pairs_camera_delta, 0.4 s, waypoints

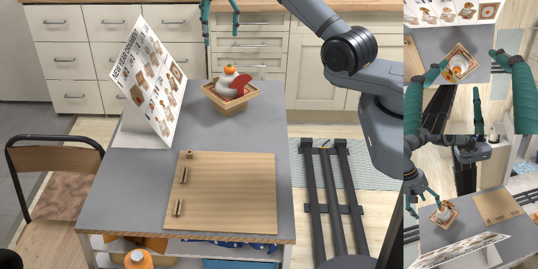R 45 -324 1459, 4 79 62, -56 -49 67, 112. Camera 892, -5 -79 -62

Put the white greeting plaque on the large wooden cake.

done
